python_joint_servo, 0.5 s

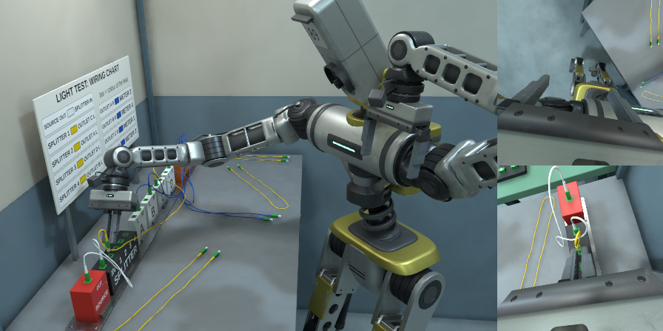R joints 57 42 -38 65 80 -76 -45, 608 -295 118, 36 45 -82, 79 -61 1, 7. L joints 152 57 -82 135 -26 100 -92, 158 176 387, 8 -5 -100, -1 -100 5, 110. Torso joints 447. Base. Camera 792 742 726, -46 -80 -39, -86 51 -3
right.servo_j([0.988, 0.733, -0.670, 1.135, 1.394, -1.335, -0.777])
right.gripper.move(0.007)
left.servo_j([2.659, 1.001, -1.436, 2.351, -0.462, 1.754, -1.608])
left.gripper.move(0.110)
torso.move(0.447)
base.move(0.000, 0.000, 0.000)

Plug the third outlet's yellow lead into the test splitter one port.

right.servo_j([0.964, 0.729, -0.670, 1.133, 1.390, -1.312, -0.786])
right.gripper.move(0.000)
